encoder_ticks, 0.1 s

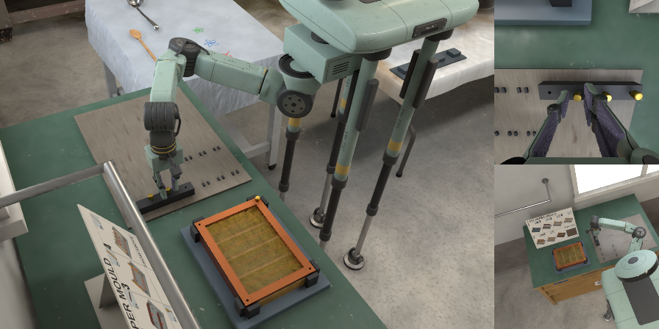R joints 45 101 -78 106 -76 98 -27, 688 75 61, 0 0 -100, 100 0 0, 25. Torso joints 570. Base. Camera 963 899 990, -38 -60 -70, -86 50 4
2564,3202,1161,3256,1189,3166,1743,25,570,0,0,2048

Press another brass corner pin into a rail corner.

2564,3202,1160,3257,1188,3165,1743,25,570,0,0,2048
